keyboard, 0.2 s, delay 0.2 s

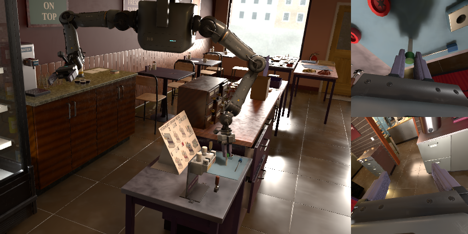R -541 357 1529, -6 24 -97, -97 22 12, 94. L 354 790 1713, 11 96 -24, 90 0 44, 23. Base. Camera 860, 2 32 95, 100 -6 0

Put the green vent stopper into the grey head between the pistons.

L> r4 x22
